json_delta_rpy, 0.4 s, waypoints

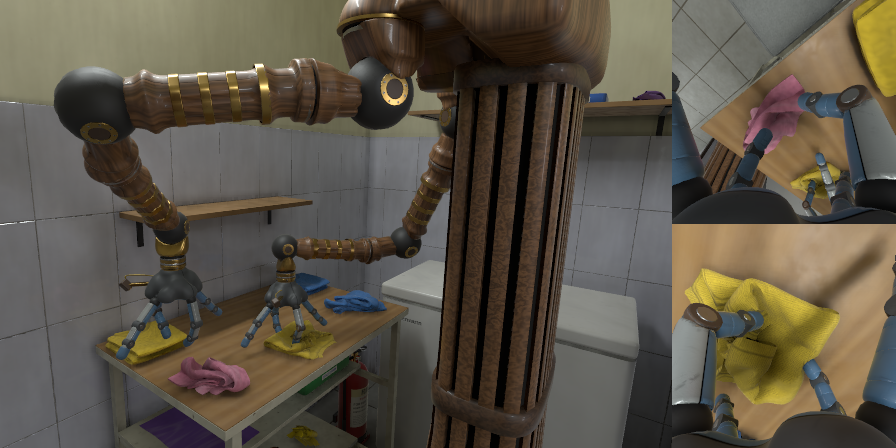R 498 27 27, -6 2 -100, 95 -31 -7, 78, tips 0 -48 178, 142 0 161, 0 50 178, -140 0 163. L 577 355 128, 0 0 -100, 99 12 0, 55, tips 0 37 179, 146 0 157, 0 -37 179, -143 0 161. Base. Camera -284 890 592, 57 -81 -17, -82 -58 3

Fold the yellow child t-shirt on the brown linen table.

{"right": {"position": {"x": -3.1, "y": -2.9, "z": 44.0}, "rotation": {"roll": -0.7, "pitch": -1.4, "yaw": 3.9}, "grip": 0.45, "thumb": {"thumb_x": 0.0, "thumb_y": -6.3, "thumb_z": 0.0}, "index": {"index_x": 3.5, "index_y": 0.0, "index_z": -2.5}, "middle": {"middle_x": 0.0, "middle_y": 4.1, "middle_z": 0.0}, "ring": {"ring_x": -6.3, "ring_y": 0.0, "ring_z": -5.9}}, "left": {"position": {"x": 0.1, "y": 0.1, "z": -0.1}, "thumb": {"thumb_x": 0.0, "thumb_y": -0.6, "thumb_z": 0.6}, "index": {"index_x": -0.1, "index_y": 0.0, "index_z": 0.3}, "middle": {"middle_x": 0.0, "middle_y": -0.4, "middle_z": 0.1}, "ring": {"ring_x": -3.5, "ring_y": 0.0, "ring_z": -3.7}}, "base": {"forward": 0.2, "left": 0.0, "turn_left": 0.0}}
